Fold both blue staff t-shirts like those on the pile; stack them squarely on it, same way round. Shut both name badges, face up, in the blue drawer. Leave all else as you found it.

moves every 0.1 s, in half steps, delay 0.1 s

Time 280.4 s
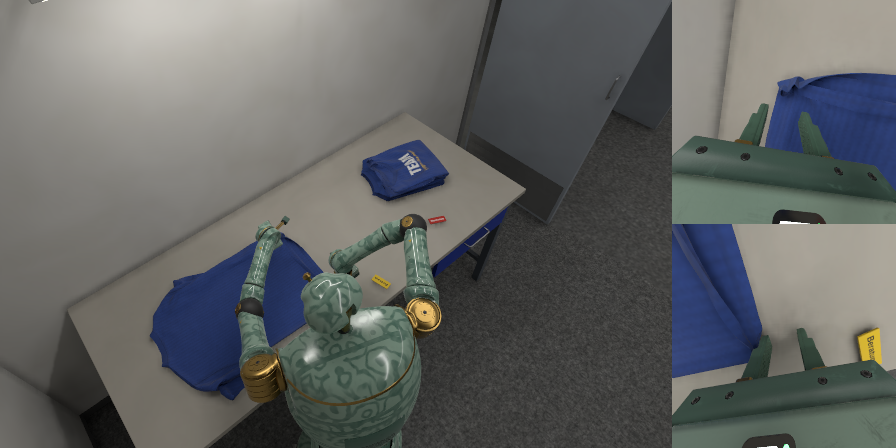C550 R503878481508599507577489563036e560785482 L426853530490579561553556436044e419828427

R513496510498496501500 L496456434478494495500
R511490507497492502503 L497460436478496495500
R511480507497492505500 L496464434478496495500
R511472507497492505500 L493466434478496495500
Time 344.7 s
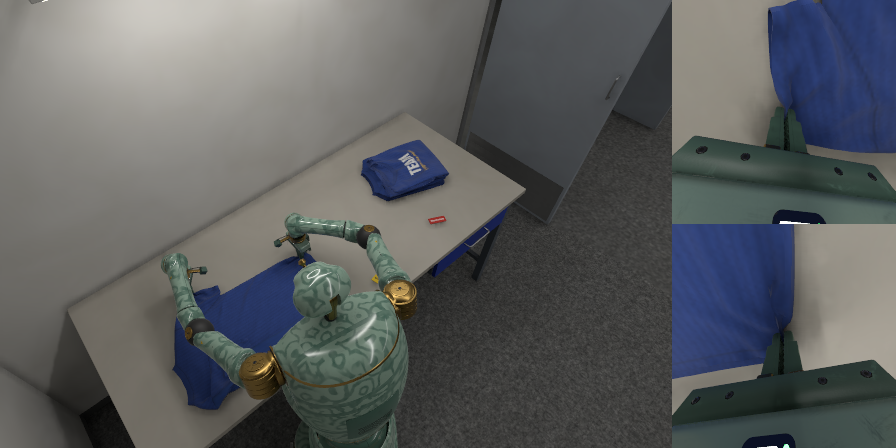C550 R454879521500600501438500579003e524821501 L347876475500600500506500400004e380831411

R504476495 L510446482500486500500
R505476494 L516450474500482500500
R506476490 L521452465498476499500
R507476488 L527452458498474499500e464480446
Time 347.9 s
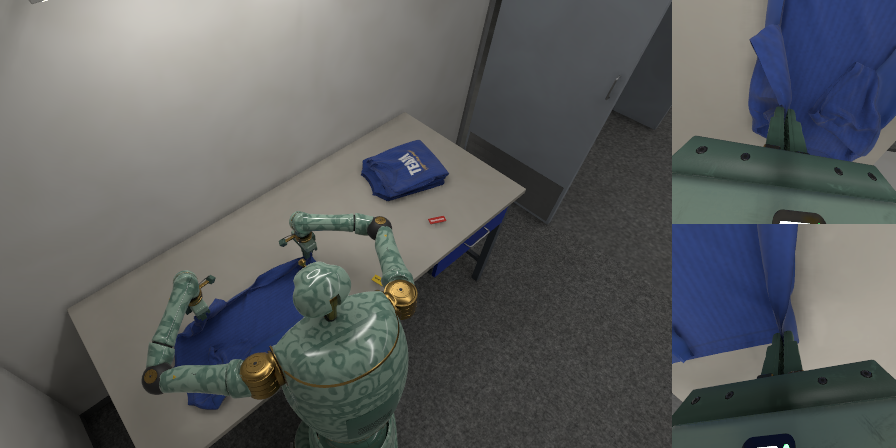C550 R461866512500600500438500579003e534813504 L373853438500600500565500424004e362816369

R511488491 L494452476500490500500
R509492489 L499466473500490500500
R511496491 L503478471500490500500
R512498489 L509486468500488500500
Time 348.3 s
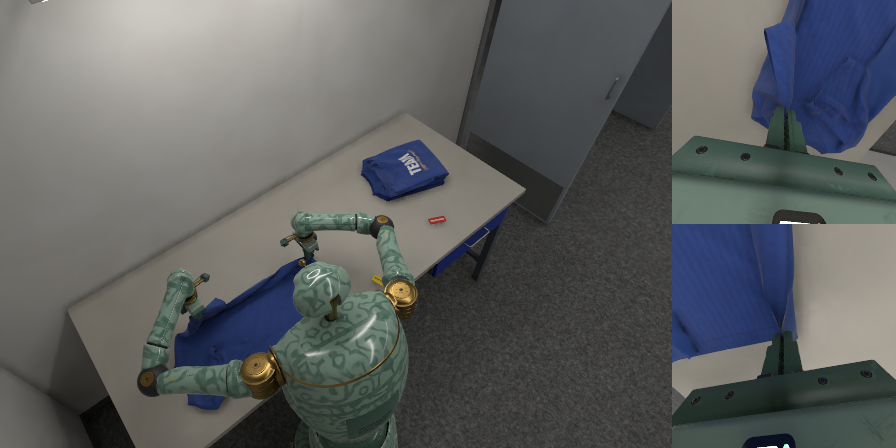C550 R463864510500600500438500579003e536812504 L371844433500600500570500428004e362811364

R512500486 L515492463500486500500
R512502486 L519496461498486499500
R509502492 L513498475
hold
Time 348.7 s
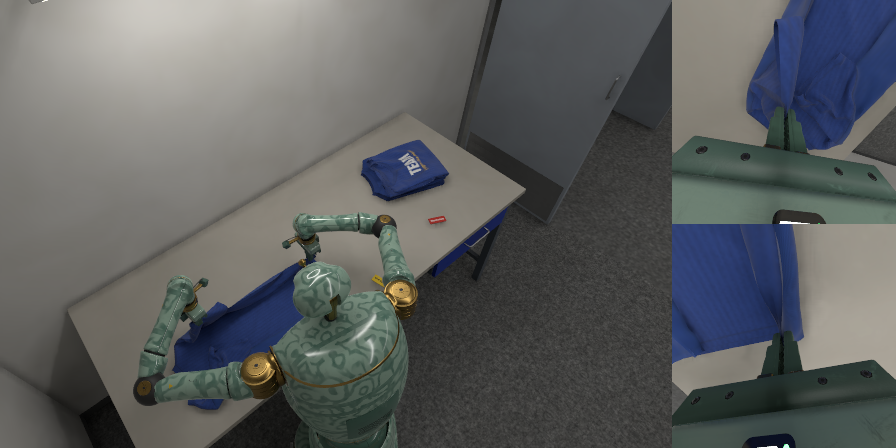C550 R466864508500600500438499579003e538812505 L374843426500600500576500435004e362809357

L501498498500498500500
L500498500
hold
hold
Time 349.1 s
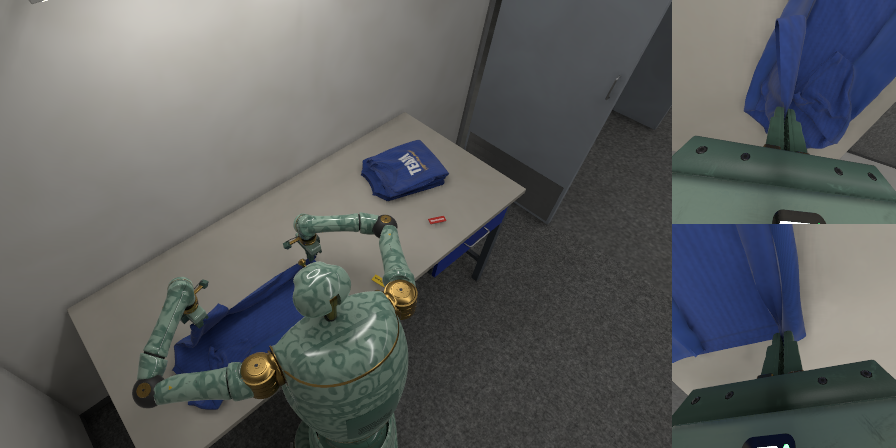C550 R466865508500600500438500579003e538812505 L375843425500600500577500436004e362809357

hold
R498498499
R497498497 L498498499 B500499500
R494498498 L494500498 B499497499
R493500499 L491500498 B499496499
R490500497 L490498497 B498495499
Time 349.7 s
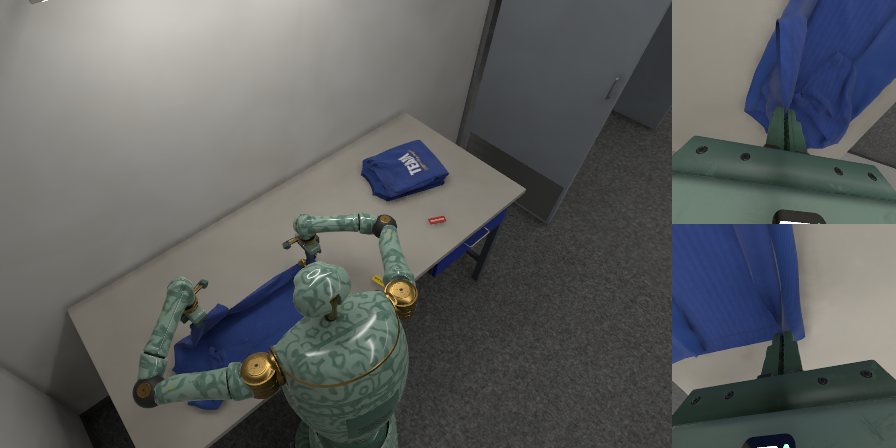C550 R466865508500600500439500579003e538812505 L374843426500600500577500436004e363809357

R484500497 L485498496 B497493499
R481498495 L482498493 B497492499
R480498496 L482498493 B497490499
R477498496 L478500492 B496489499
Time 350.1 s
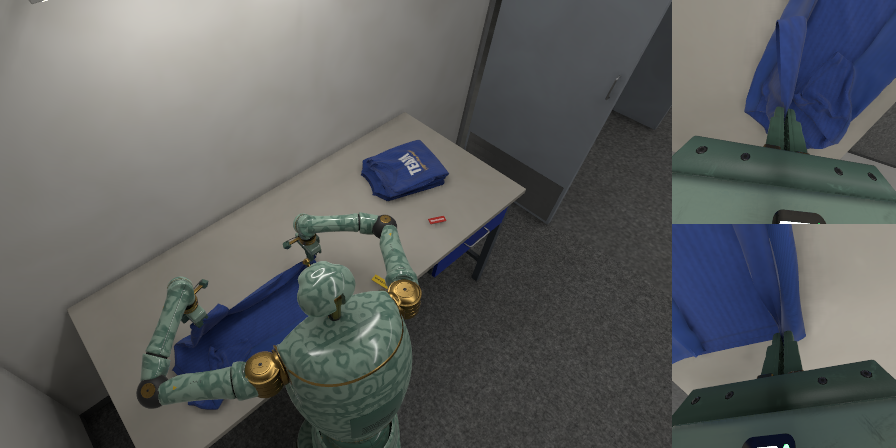C550 R466864508500600500439500579003e538812505 L374843426500600500577500436004e367809357

R475500495 L475500492 B495488499
R472498493 L474498491 B495488498
R469498493500498500500 L472498493502498501500 B495487498
R467498496 L469498493 B495486498
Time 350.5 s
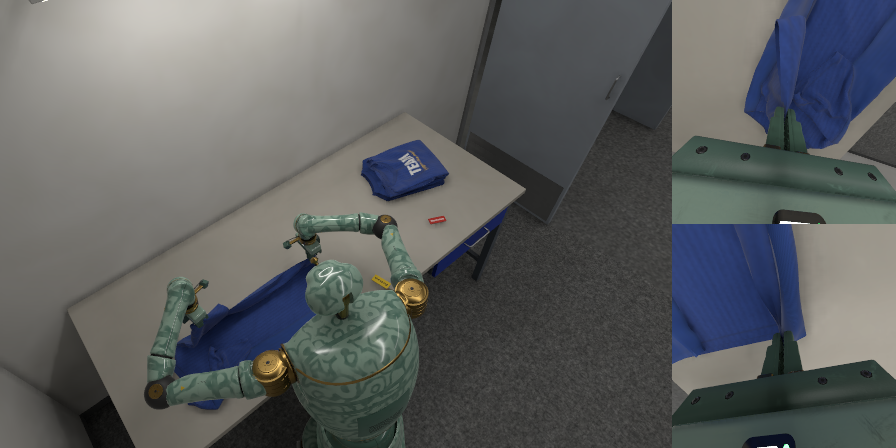C550 R466864508500600500439500579003e538812504 L375843426500600500576500435004e373809356

R465500495 L469498490 B495485498
R467498493 L469498490 B495485498
R465498492 L469500490500498500500 B494485498
R465498492502498501500 L466500491 B494484498
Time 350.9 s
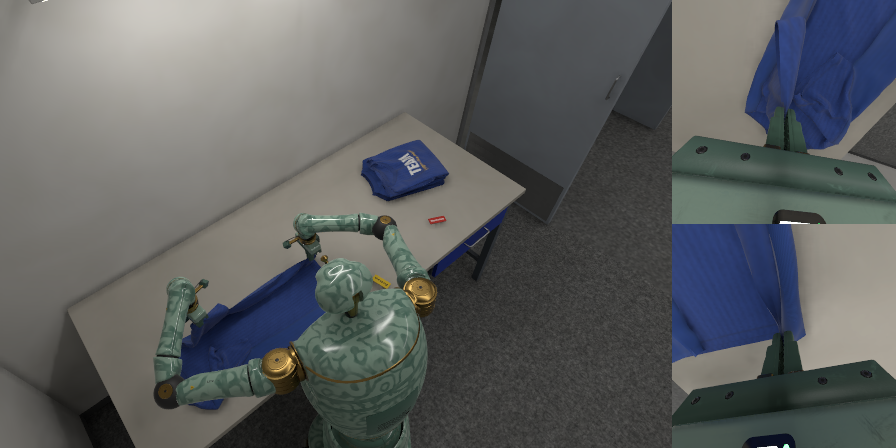C550 R466864508500600500439500579003e538812503 L375843426500600500576500436004e380809357

R465498492 L466498491 B494484498
R467500494 L469498490 B494484498
R467500494 L469500491499498502500 B495485498
R465498492 L468498489 B495485498
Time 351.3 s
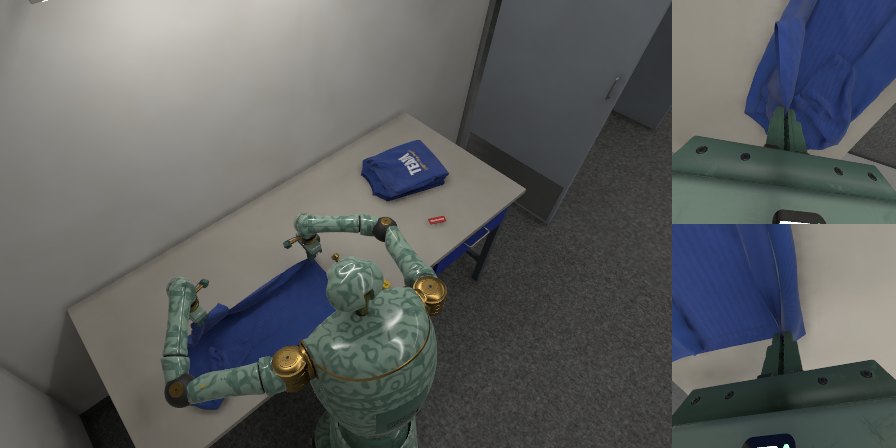C550 R466865508500600500439500579003e538812501 L375843426500600500577500436004e387809358

R467498494 L468498492 B495486498
R469498493500498500500 L472498493 B495487498
R471498495 L475498493 B495487498
R472500496 L476500491 B495488498
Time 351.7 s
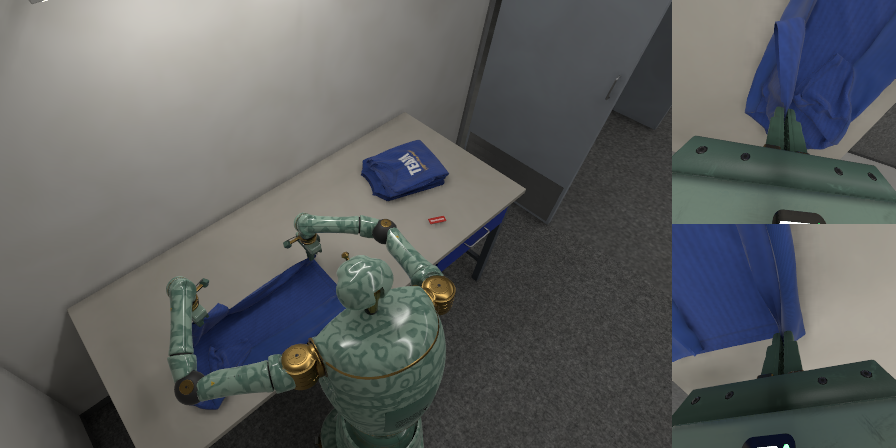C550 R466864509500600500438500579003e538812498 L375843427500600500577500436004e393809360

R478500495 L479500494500498500500 B496489499
R481498495 L479498494 B497491499
R481498495 L482500494 B497492499
R484498498 L487500494 B497493499
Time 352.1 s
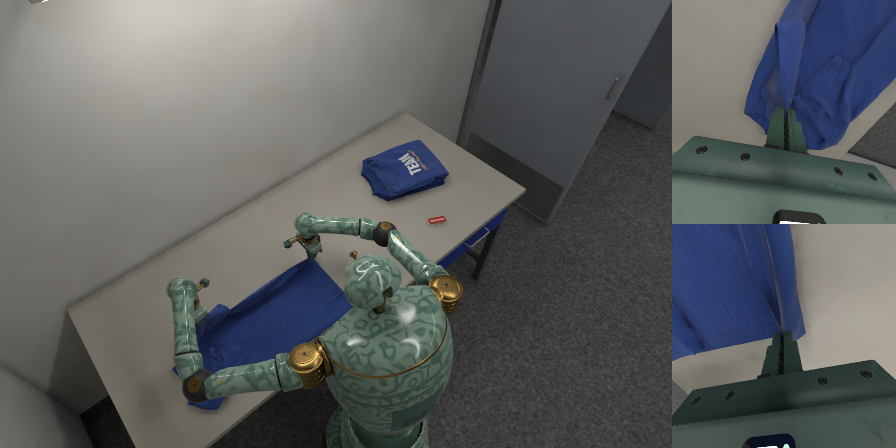C550 R466865509500600500439500579003e538812496 L375843427500600500577500436004e398810361

R487498497 L488498496 B498494499
R491500498 L492498497 B498495499
R494500498 L496500499
L498498499
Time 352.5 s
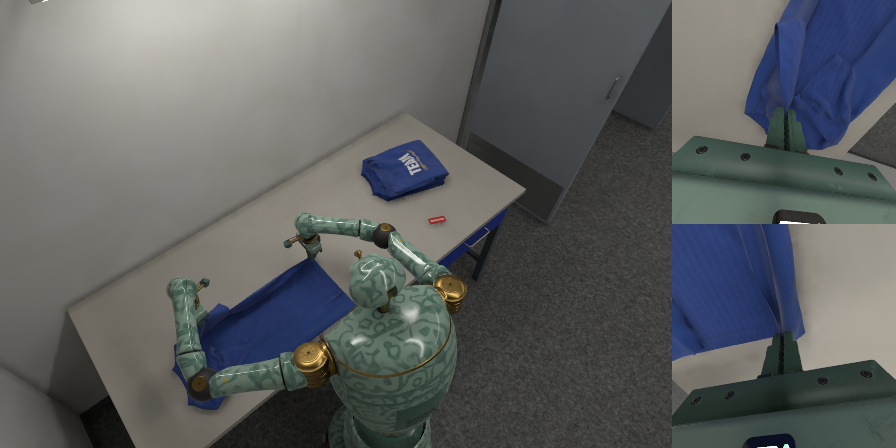C550 R467865509500600500439500579003e538812494 L375843427500600500577500436004e400810362

R498498499
hold
hold
hold
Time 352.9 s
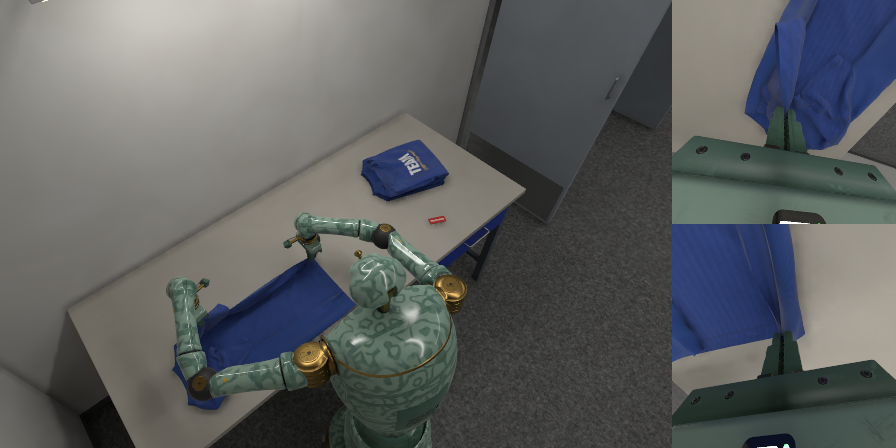C550 R466865509500600500439500579003e537812494 L375843427500600500577500436004e400810362

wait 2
E505500
E523502
E548505
E567507
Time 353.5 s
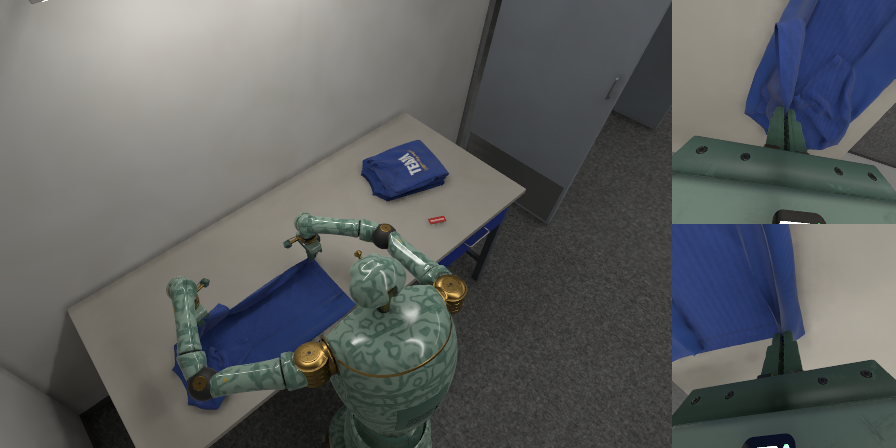C550 R466865509500600500439500579003e537812494 L375843427500600500577500436004e400810362

E566507
E545505
hold
hold
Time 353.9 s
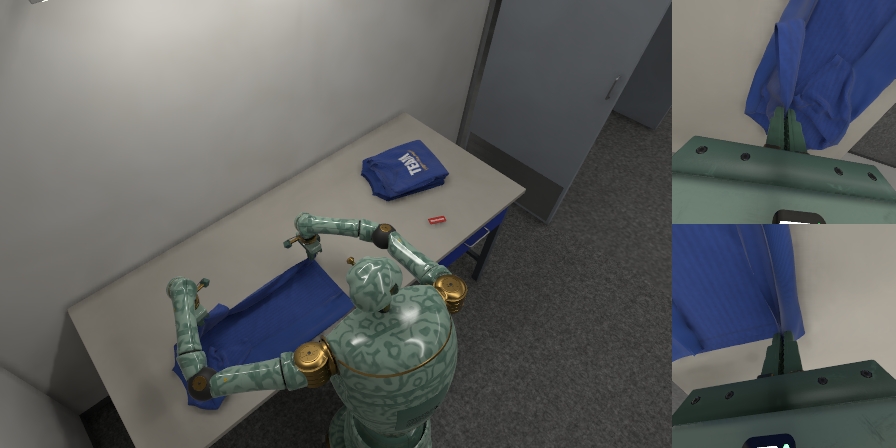C550 R466865509500600500439500579003e537812494 L375843427500600500577500436004e400810362

hold
hold
hold
hold
R504500495501500502500 L513506484501494502500
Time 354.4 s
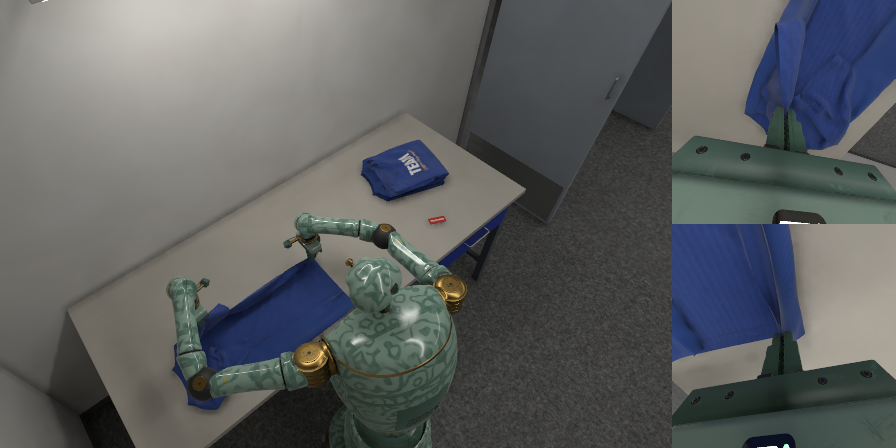C550 R466865509500600500439500579003e537812494 L375843427500600500577500436004e400810362

R508504490505500504500 L526512470505490504500
R511504488505500504500 L530514465507488503500
R511504488503500505500 L528516467506488501500
R510506491503500505500 L524520472504488502500
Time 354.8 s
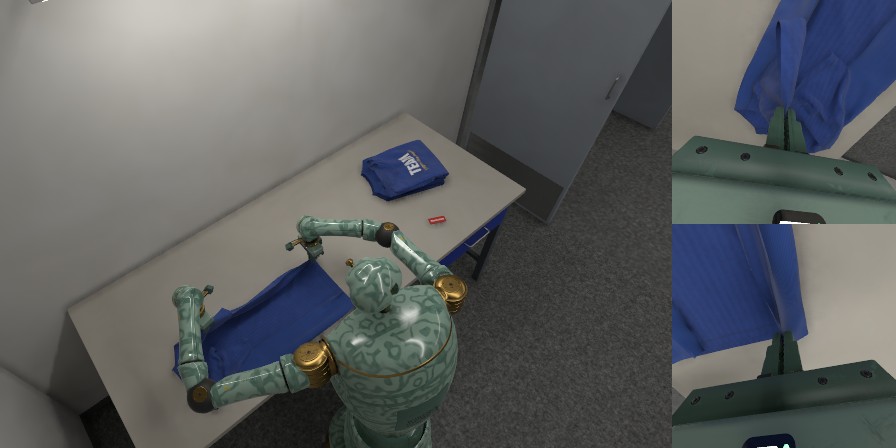C550 R468866507497600503439496579003e542813497 L381847420497600503582504442004e402808351

R508508490505500504500 L524522474505488504500
R508506490 L522522475505488504500
R506506491504500502500 L519524478506490501500
R507508493502500503500 L518526480506490501500
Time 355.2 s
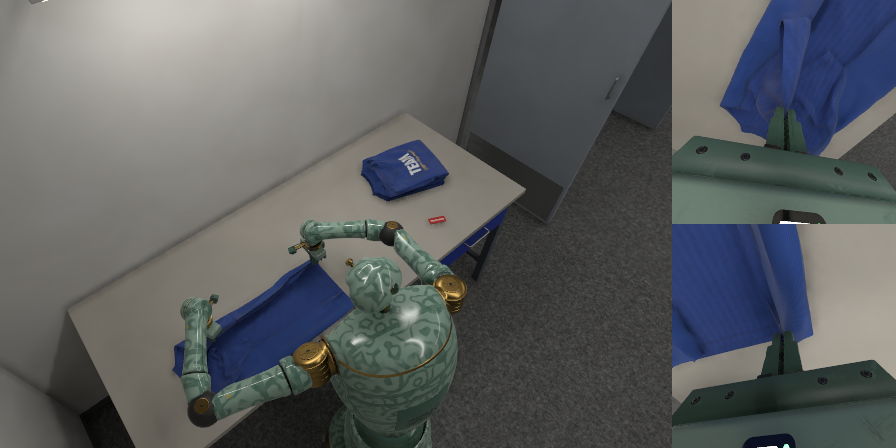C550 R470867505495600506439492579003e545814499 L385852415495600507586508450004e406805342

R507510493502500503500 L517528482504490502500
R507508493504500502500 L518530483504492502500
R506510494505500504500 L516530484504492502500
R504510495 L514532486504490502500
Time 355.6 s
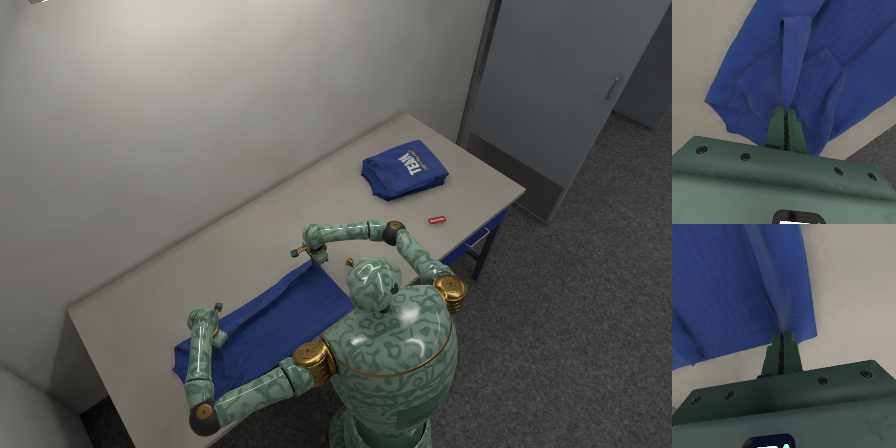C550 R471870503492599509439488579003e547815500 L389859412492599509589511456004e409802336

R506510494502500503500 L512532489504490502500
L507520496
L503506498
hold
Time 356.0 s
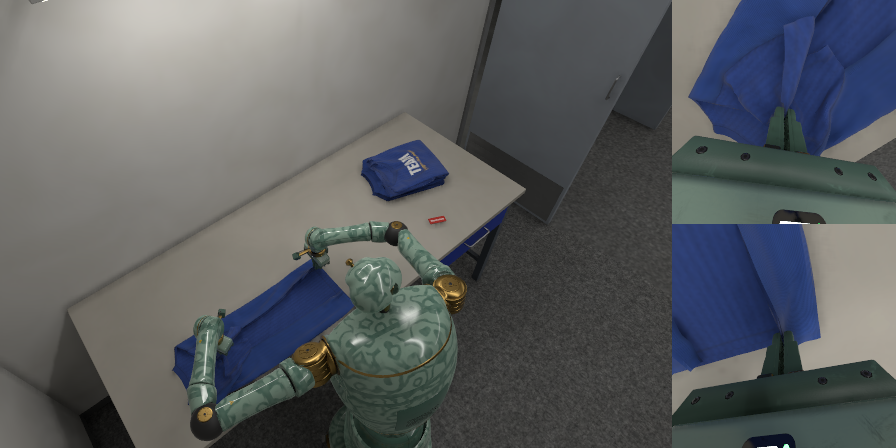C550 R471871503491599510440487579003e549816500 L390863410491599510591513460004e410801334

hold
hold
R500500500
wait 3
R506502494 L509508492502496499500
R511506488 L516518484502492499500
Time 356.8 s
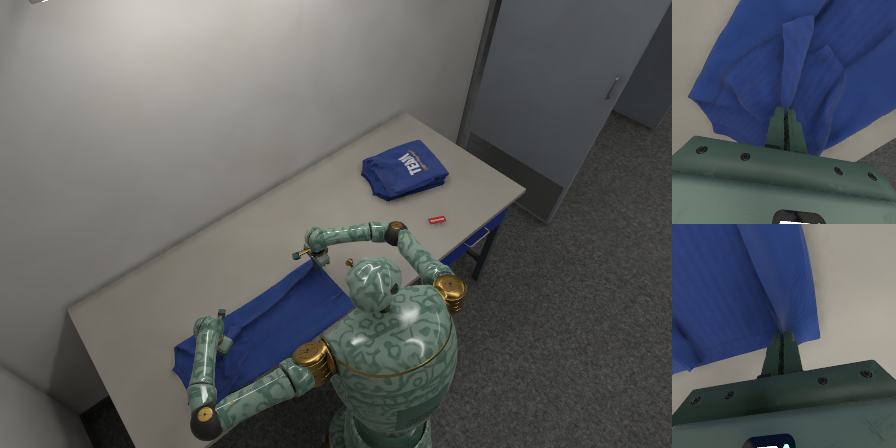C550 R471871503491599510440487579003e549817500 L390863410491599511591513460004e411801333

R512508485 L519522482500490500500
R512508485 L516520484500490500500
R510508486 L514518486502492499500
R511508488 L514518486
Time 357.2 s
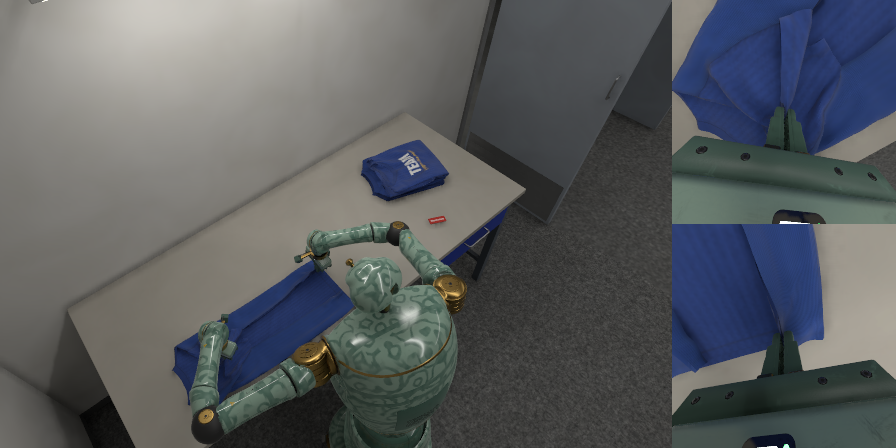C550 R474873500491599510440486579003e551818501 L394868407491599511593512467004e412799331

R511508488 L513516487500496500500
R509506489 L512512489499494498500
L507506493
R502500499
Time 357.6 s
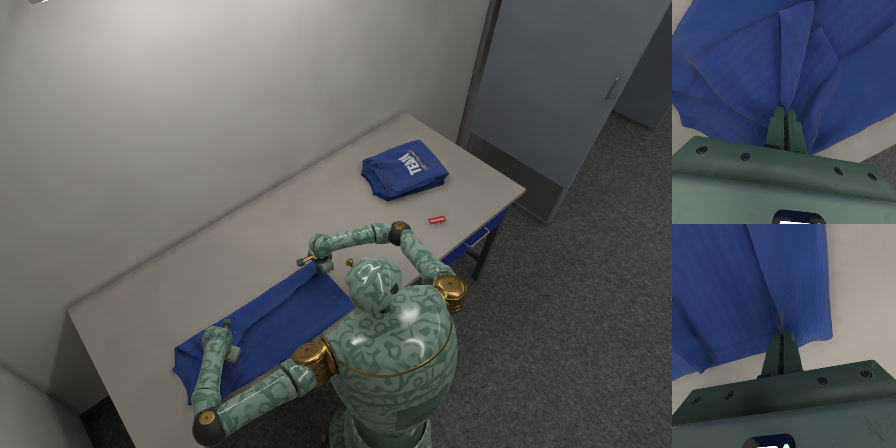C550 R475875498491599510440486579003e552818502 L396872404491599510595512470004e413798330

hold
hold
hold
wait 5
R506500494 L508500497
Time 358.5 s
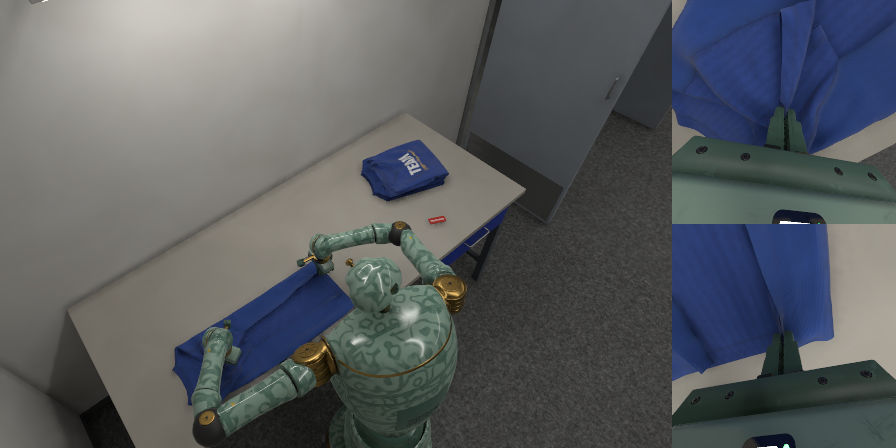C550 R475875498491599510440487579003e552818502 L396872404491599510595511470004e413798330

R509500489498500497500 L516502492499500498500
R513502487 L519502489496500498500
R511502488496500498507 L519502489495500496510
R509502489494500494500 L516502492495500496507
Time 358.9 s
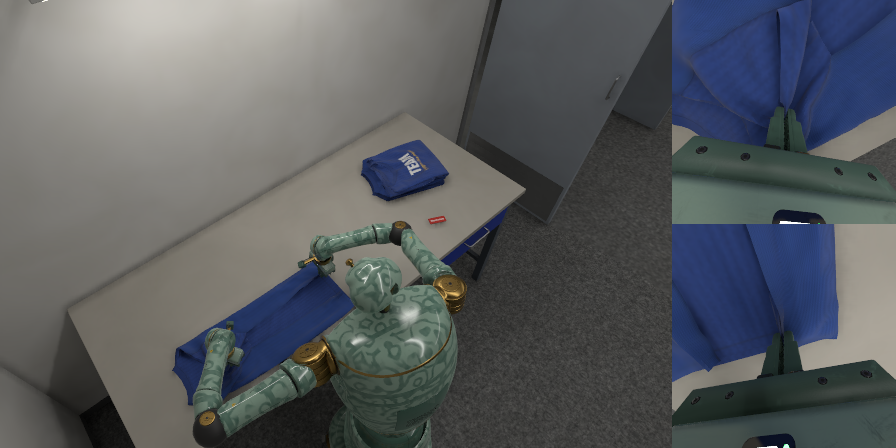C550 R477875495493599508439489579010e553818502 L400872403493599508595509469014e414797329

R509500489493500493511 L513500494495500496508
R508500487493500493500 L512500497495500496500
R508500490491500494511 L512500497494500494520
R508500490491500494500 L512500497494500494500
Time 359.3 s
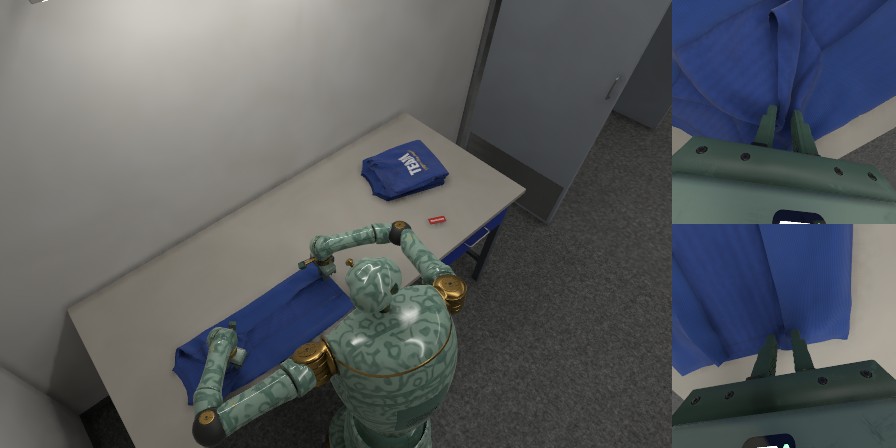C550 R479876493498600502439497579032e552818502 L402873402496600504595505469032e413798330

R508500490493500493510 L512500497495500496510
R508500490493500493500 L511498495495500496500
R509500489493500493500 L511498495494500494500
R512502485495500496500 L514500495494502494500
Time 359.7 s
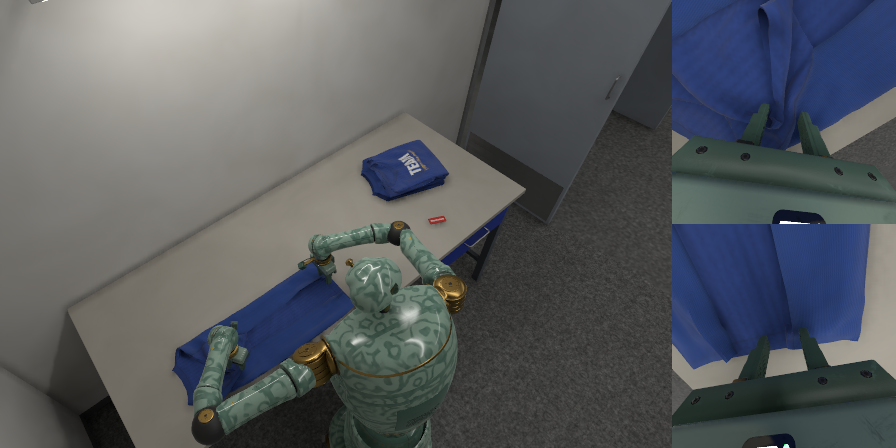C550 R481876491503600497439505579042e551817501 L405873401500600500595500469042e412798331

R515502480496500498500 L516500494493504493500
R519500478 L517498493492504491500
R517498479 L514498493493504493500
R511500488499500498500 L508500497495504496500
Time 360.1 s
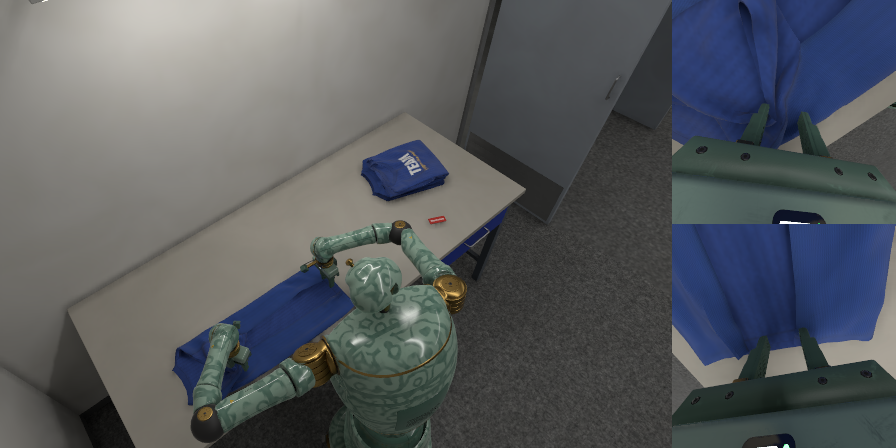C550 R484876486504600495439506579042e553817502 L408873400505600494594493466042e411799333

hold
hold
L502498499
hold
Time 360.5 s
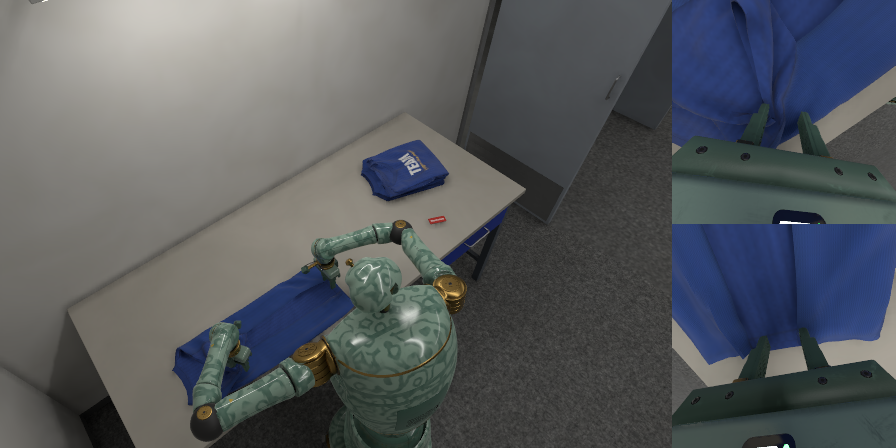C550 R485877486505600494439507579042e553817502 L408873400506600493594492465042e411799333

hold
R504474495504508502500 L498472508504506502500
R508452490506516506503 L501446519508514504503e504500495
R512450489507518507500 L502442525510518508500e502502499
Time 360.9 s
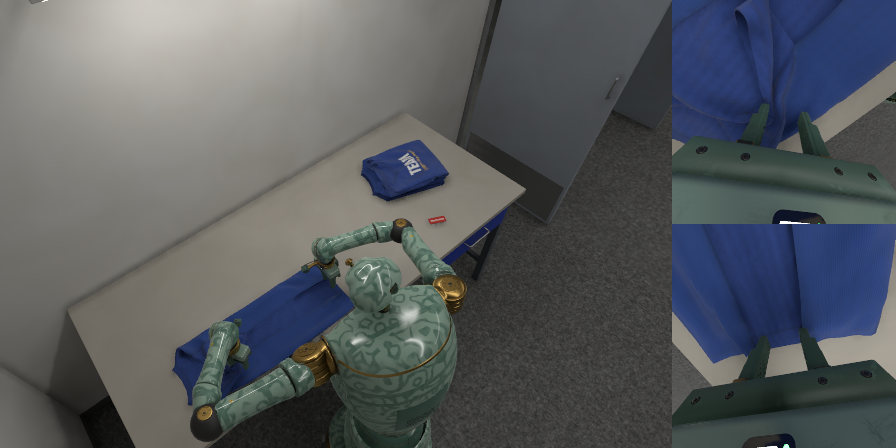C550 R485871485502600497444504583043e554813503 L408867402504600496592495461045e411799333

R514460488508518504500 L503452529510520508500e496510505
R512472489504522502500 L505464535505526504500e486516522
R512480485500524500500 L509474542501532502500
R513486487500526500500 L514480549500534500500
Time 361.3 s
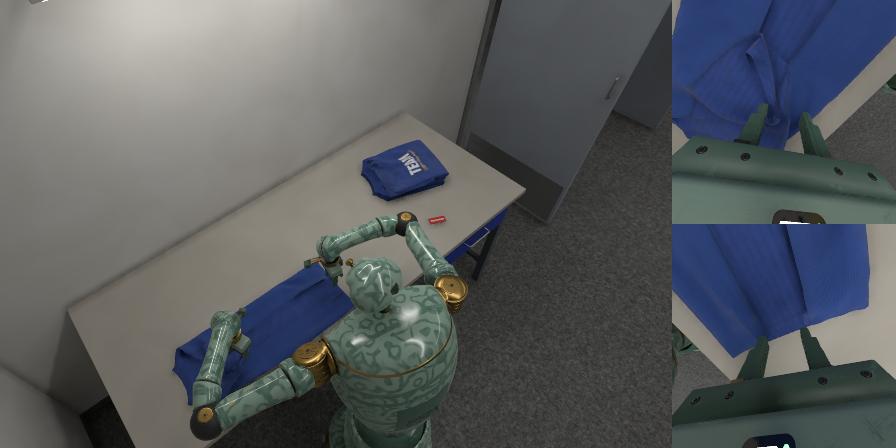C550 R488865482500600500458500591045e557807505 L410859409500600500583500444045e408802337

R513486487500526500500 L515478558500534500500
R513488484500526500500 L520480561500534500500
R514488486500526500503 L523482566500534500503
R514488486500526500500 L526484571500534500500
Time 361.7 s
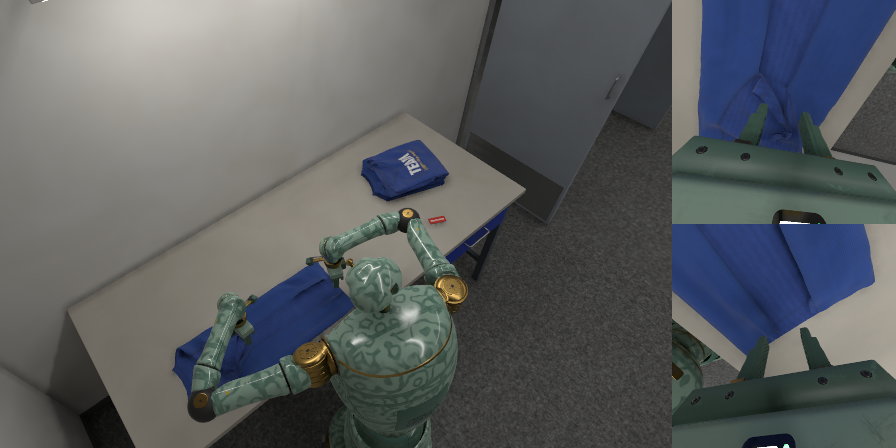C550 R491862479500600500476500597048e558802505 L413854422500600500565500424048e402810352

R513490484499524498500 L529484575502534499500
R515492483499524498500 L529486575502534499500
R514492486500526500500 L531488575500536500500
R514492486500526500500 L534488576501534502500
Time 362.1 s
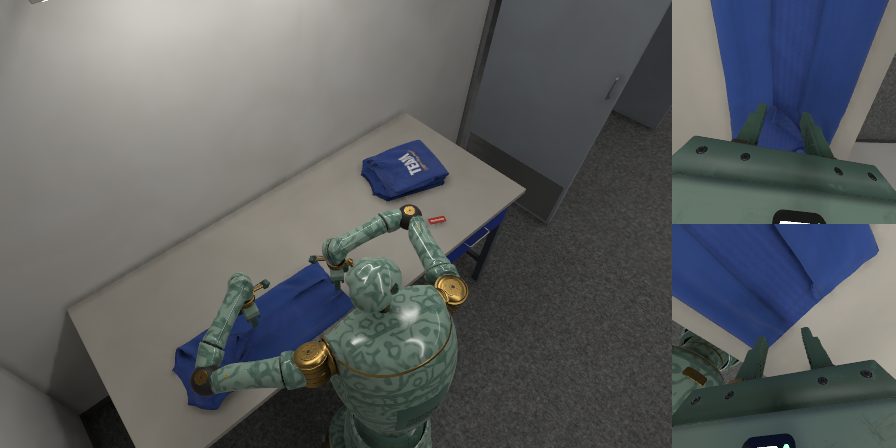C550 R494861476500600500495500600048e560798505 L420851439500600500543499410048e399815372

R514494486500526500500 L537490576501534502500
R513496484500526500500 L536492572502534499500
R513496487500526500503 L537494569502534499503
R513496487500526500500 L538496564500534500500e516500574
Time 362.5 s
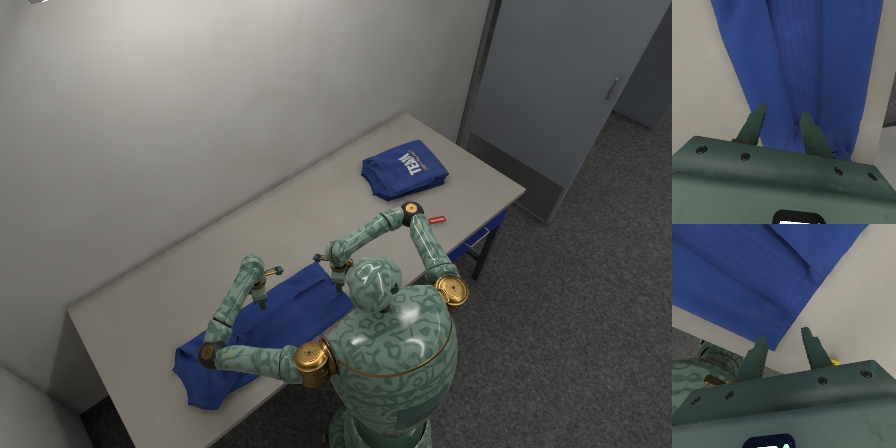C550 R496860473500600500515500599051e560794505 L427850455500600500519500402051e401817391

R511498488500524500500 L540496560501534502500e518494570
R511498488500522500500 L540498555503534501500
R509498489500522500500 L539500554502532499500
R509498489500522500500 L539502554502530499500
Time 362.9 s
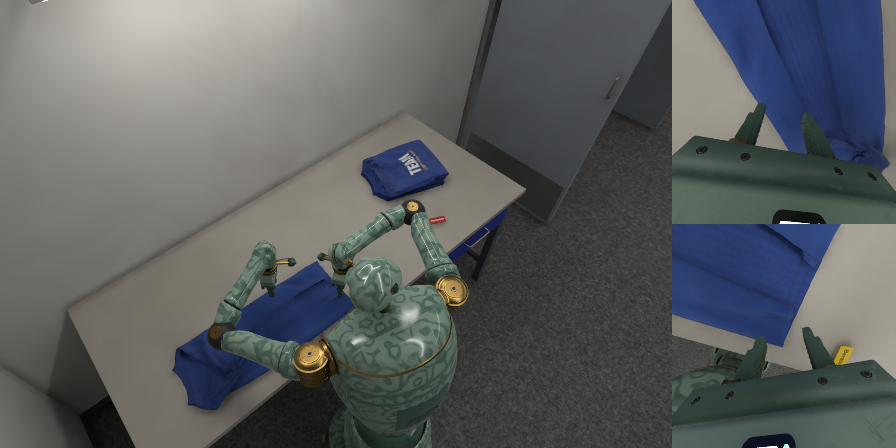C550 R498859470500600500533500595051e561791504 L436850467500600499493499400051e406817406

R509500489500522500500 L540504552502530499500
R510500491500520500500 L541504550500530500500e530500552
R510498491500520500500e503496501 L539506551501532502500e532494551
R509498489500522500500 L540506552503532501500
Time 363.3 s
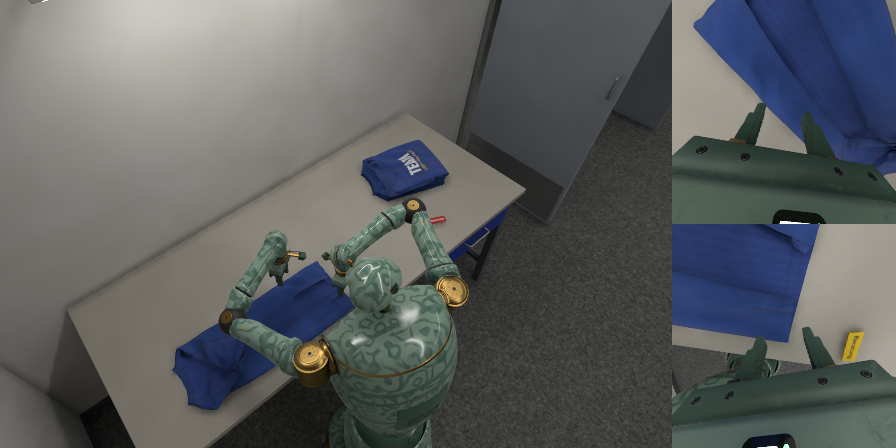C550 R500859468500600500547500588051e562789504 L445851479500600499470499405051e413817418

R509500489500522500500 L541510550502530499500
R509500492500520500500 L542510549502530499500
R509500492500520500503 L542512549502530499503
R509500492500520500500 L544512547502530499500e546510544
